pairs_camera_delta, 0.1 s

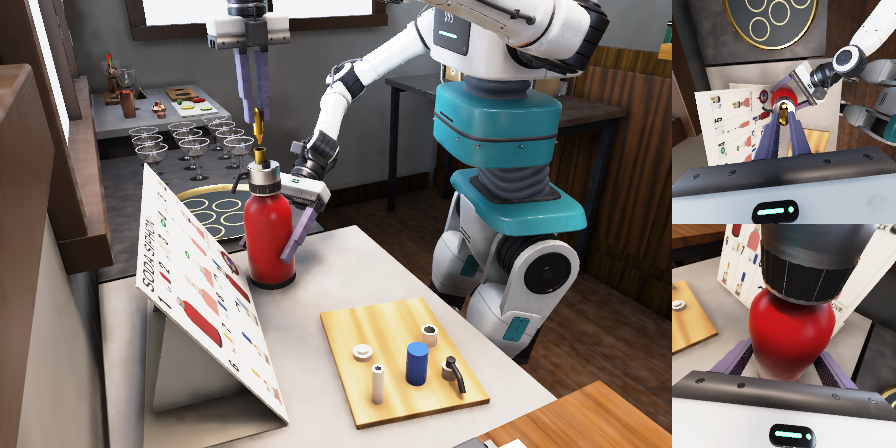R -139 51 979, -42 84 -35, -85 -22 48, 93. L -142 -196 882, 2 89 45, 87 -24 44, 16. Base. Camera 1295, -2 -89 -45

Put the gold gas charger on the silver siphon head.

R: position x=+0 y=-1 z=+0 rotation rx=-0.2 ry=+0.0 rz=+0.0 grip=-10 | L: position x=+0 y=+9 z=+4 grip=-16 | base forward=+0 left=+0 turn_left=+0.0
